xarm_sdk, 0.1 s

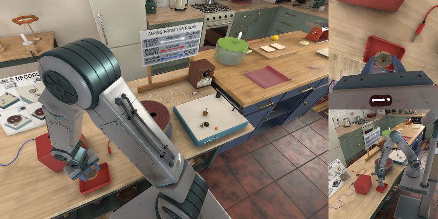R 371 239 68, 0 0 -100, 26 -96 0, 51. Base. Camera -9 107 734, 57 -37 -73, -55 -84 0
arm.set_servo_cartesian([371.3, 239.1, 67.5, -179.8, 0.0, 15.3])
arm.set_gripper_position(393)
base.move(0.0, 0.0, 0.0)

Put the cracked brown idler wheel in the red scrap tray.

arm.set_servo_cartesian([369.4, 238.1, 53.4, -179.8, 0.0, 15.3])
arm.set_gripper_position(317)
